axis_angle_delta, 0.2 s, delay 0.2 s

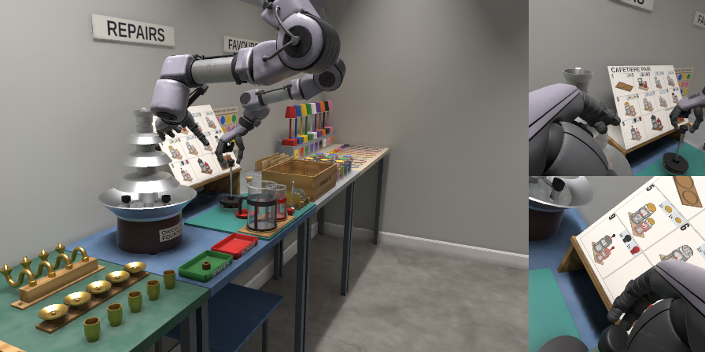R 343 -360 200, -1 -1 -100, 84 55 -1, 37, tips 15 21 124, 23 73 125, 5 73 125, -11 40 66, -27 38 59. L 200 83 362, -6 -73 -68, -92 31 -25, 96, tips 15 11 123, 26 -103 125, 5 -104 125, -16 -104 122, -40 -101 104. Base. Camera -461 1006 513, 43 -88 -23, -90 -44 1

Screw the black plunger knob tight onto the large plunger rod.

right position: 0.0 0.0 0.2; rotation: 0.02 0.01 1.00 50.0; gripper: 3.7; thumb: 0.0 0.0 0.0; index: 0.0 0.0 0.0; middle: 0.0 0.1 0.0; ring: 0.0 0.0 0.0; little: 0.0 0.0 0.0
left position: 0.0 0.0 0.0; thumb: 0.0 0.0 0.1; index: 0.0 -0.2 0.0; middle: 0.0 0.0 0.0; ring: 0.0 0.0 0.0; little: 0.0 0.0 0.0
base: 0.0 0.0 0.0
